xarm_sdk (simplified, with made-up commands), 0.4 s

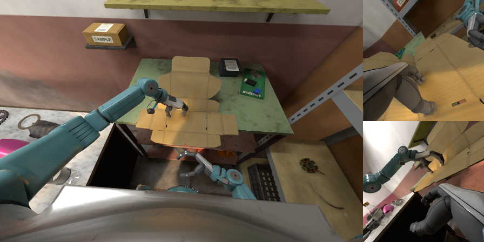R 264 15 780, -29 95 -10, 96 29 0, 59, tips 15 10 124, 21 84 126, 4 84 125. L 513 58 817, 1 -1 -100, -23 97 -1, 59, tips 15 -9 124, 21 -84 126, 4 -84 125. Base. Head 4 57. Camera 139 5 1340, 54 4 -84, 7 -100 0
right.set_servo_cartesian([263.9, 14.6, 780.0, 179.3, -84.5, 107.3])
right.set_gripper_position(524)
right.move_thumb(14.9, 9.8, 124.4)
right.move_index(21.2, 83.8, 125.6)
right.move_middle(4.1, 84.2, 125.0)
left.set_servo_cartesian([513.2, 57.9, 817.3, -179.6, 0.5, -166.8])
left.set_gripper_position(525)
left.move_thumb(15.0, -9.4, 124.3)
left.move_index(21.0, -83.8, 125.6)
left.move_middle(4.1, -83.6, 125.3)
base.move(0.0, 0.0, 0.0)
head.move(4.0, 57.2)

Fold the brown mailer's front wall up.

right.set_servo_cartesian([308.9, 18.3, 777.0, 180.9, -85.6, 108.8])
right.set_gripper_position(525)
right.move_thumb(14.9, 9.2, 124.2)
right.move_index(20.7, 83.9, 124.9)
right.move_middle(4.1, 84.2, 124.9)
left.set_servo_cartesian([511.1, 60.6, 799.8, -180.0, 0.0, -166.9])
left.set_gripper_position(538)
left.move_thumb(17.0, -10.9, 124.5)
left.move_index(21.0, -86.8, 124.6)
left.move_middle(4.1, -86.6, 125.4)
base.move(0.1, -0.1, 0.0)
